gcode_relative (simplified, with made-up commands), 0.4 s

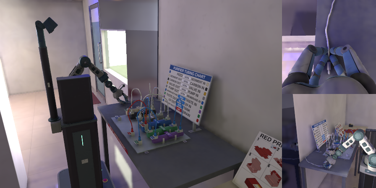R 210 -487 19, 1 -62 -79, -71 55 -44, 15, tips 0 -18 157, 18 0 158, 0 16 157, -16 0 157. Base. Camera -1597 119 728, 87 -37 -32, -40 -92 -2

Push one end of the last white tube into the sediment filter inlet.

G91 G1 X0.2 Y0.6 Z-2.0 A0.0 B0.0 C0.0 S2.6
M100 (thumb) 0.0 6.3 0.1
M100 (index) -5.8 0.0 0.1
M100 (middle) 0.0 -2.2 0.5
M100 (ring) 3.3 0.0 0.6
